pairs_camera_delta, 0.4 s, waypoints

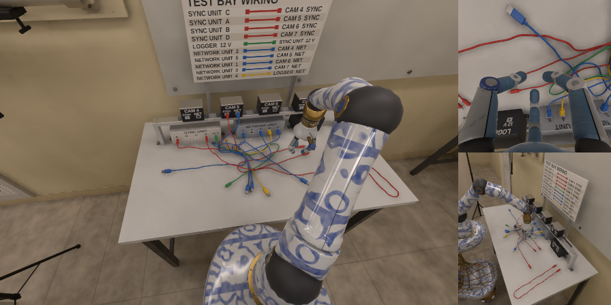R 300 -16 822, 0 64 77, -85 -40 34, 32, tips 0 -24 147, 20 12 147, -21 12 147. Base. Head -8 50. Camera 1525, 0 -64 -77

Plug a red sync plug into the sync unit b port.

position x=+47 y=-57 z=+73 rotation rx=+3.9 ry=+21.1 rz=+15.1 grip=-1 thumb thumb_x=+0 thumb_y=+0 thumb_z=+0 index index_x=+0 index_y=+0 index_z=+0 middle middle_x=+0 middle_y=-1 middle_z=+0
